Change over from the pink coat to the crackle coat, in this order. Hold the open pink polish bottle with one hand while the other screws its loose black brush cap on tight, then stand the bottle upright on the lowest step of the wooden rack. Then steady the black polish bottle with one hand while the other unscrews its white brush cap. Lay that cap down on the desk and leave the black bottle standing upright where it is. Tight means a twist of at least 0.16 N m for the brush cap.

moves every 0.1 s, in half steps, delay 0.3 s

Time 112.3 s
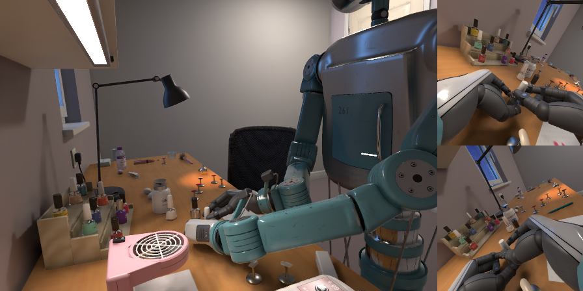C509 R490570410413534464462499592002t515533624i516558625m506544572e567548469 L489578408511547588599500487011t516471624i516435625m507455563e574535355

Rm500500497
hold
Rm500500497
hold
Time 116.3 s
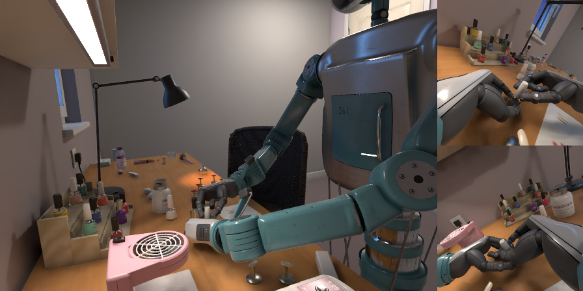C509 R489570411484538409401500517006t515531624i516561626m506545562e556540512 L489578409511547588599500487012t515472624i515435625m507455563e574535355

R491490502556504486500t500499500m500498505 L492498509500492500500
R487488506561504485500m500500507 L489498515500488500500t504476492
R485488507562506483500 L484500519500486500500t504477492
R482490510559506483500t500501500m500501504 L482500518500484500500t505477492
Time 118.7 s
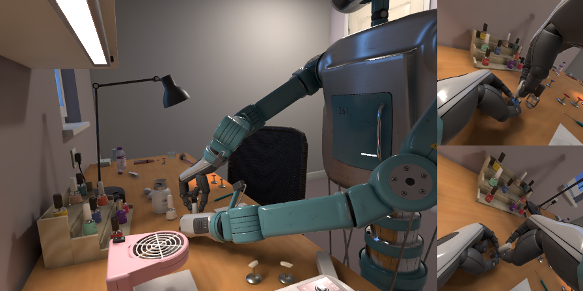C509 R480566418499600500407499538006t515531624i515562626m507544574e524516479 L481578416491546588600500510012t516472624i515435625m507455563e576537360

R500500500500436500500t500506500e491486560
R500500500500416500500t500507498i501492498m500499499
R499500498500402500500t501512495i503485495m500500497 Lt501477492
R497500500500394500500t501517493i503480493e494466573
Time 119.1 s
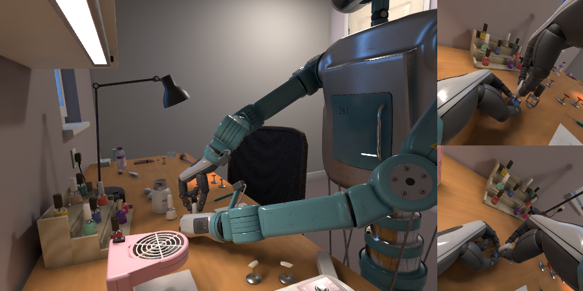C509 R480566418499600500402499520004t515534625i515562626m507544574e524516484 L481578416491546588600500510012t516472624i515434625m507455563e576537360

R498498501499396498500m500500497
R500498500499406498500t501518493m500500497e489456536
R499498498500414500500m500500497
R497498500500420500500m500500497
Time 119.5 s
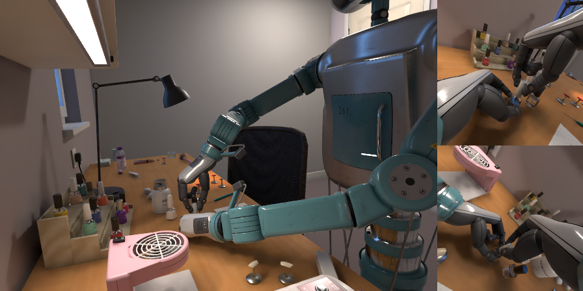C509 R481566417499600501411500454001t516536624i516560625m507544572e522510499 L481578416491546588599500510012t516472624i515434625m507455563e576537360

R496498501498424501500
R497498500498426501500m500500497
R499498498500420500500
R499500498502412499500m500500497
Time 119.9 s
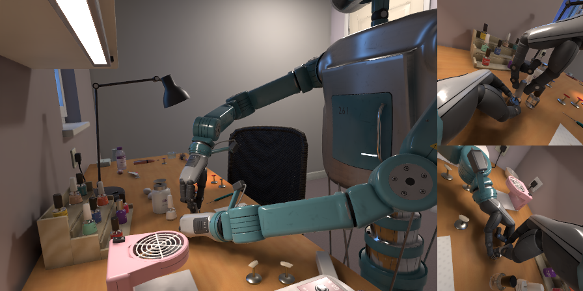C509 R481566418500600502457501410000t516536624i516559625m507544569e520503503 L481578416491546588599500510012t516472624i515434625m507455563e576537360

R500500497500412500500
R503500497500422500500t500517494m500500497
R503500497502438499500
R502500499502464499500
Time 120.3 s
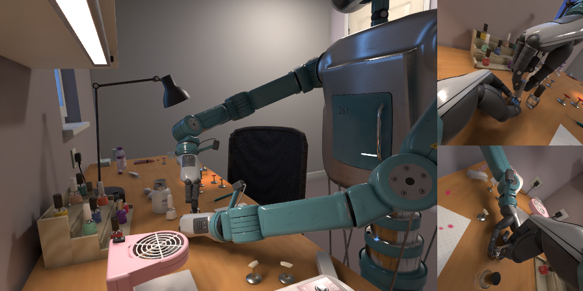C509 R480566418499600501514501401000t516536624i516560625m507544566e518504494 L480578416491546588599500510012t516471624i515434625m507455563e576537359

hold
hold
R502500499t499514495i503486495m500501500
Rt499508498i501492498
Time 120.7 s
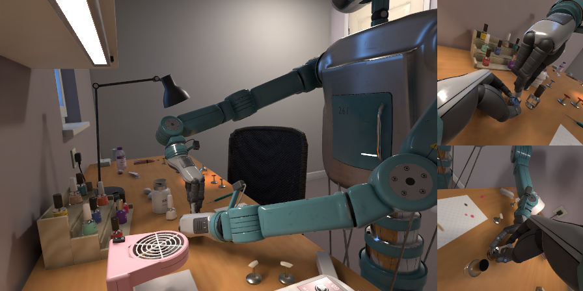C509 R480566417499600500555500416001t516536624i516559625m507544563e518503478 L480578416491546588599500510012t516472624i515434625m507455563e576537359

Rt500502499i500498499m500499500
R500500500500502500500t500499500i499500500m500499500
R500500500500504500500t500499500i500501500
R500500500500510500500t500499500i500502500 Lt500477492
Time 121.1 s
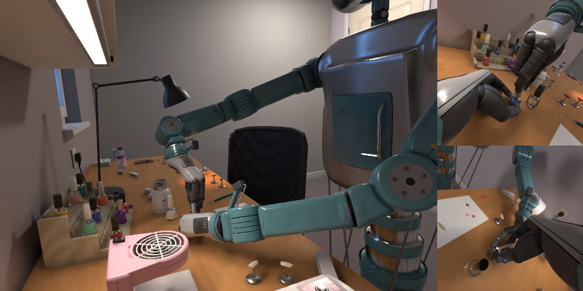C509 R480566417499600500555501417001t516536624i516560625m507545563e518502477 L481578416491546588599500510012t516472624i515434625m507455563e576537359

R500500500500524500500t500499500i500503500e497500539
R500502500500544500500t500494499i500506500m500500502
R498502501500570500500t499494499i500504500m500500504
R498500501499586498500t498494499m500498506
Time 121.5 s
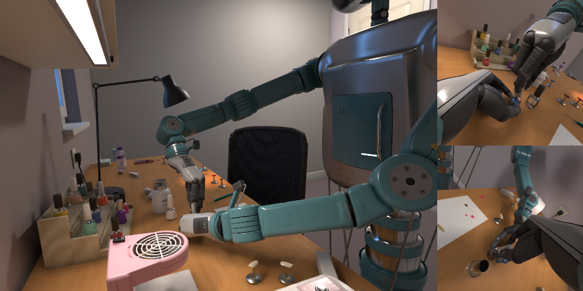C509 R480566417499600500552501415005t516533625i516561625m507544563e518503479 L481578416491546588599500510012t516472624i515434625m507455563e576537359

R501498502497586500500t499498500m499499507
R502500499497580500500t499501500
R502500499499574498500m500501504
R502500499499574498500m500500502
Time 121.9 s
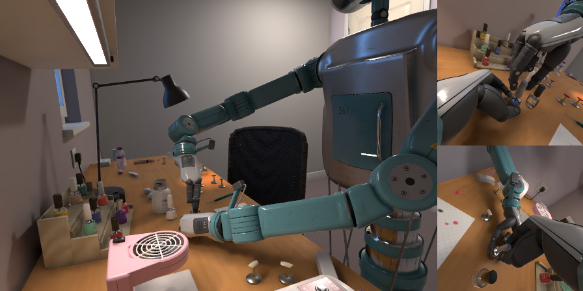C509 R480566417499600501509501400013t516527624i516566625m507543567e518503495 L481578416491546588600500510012t515471624i515434625m507455563e576537360

R500500500499574498500m500500502
R498500501499582498500m500501502
R497500500500594500500
R497500500498600501500
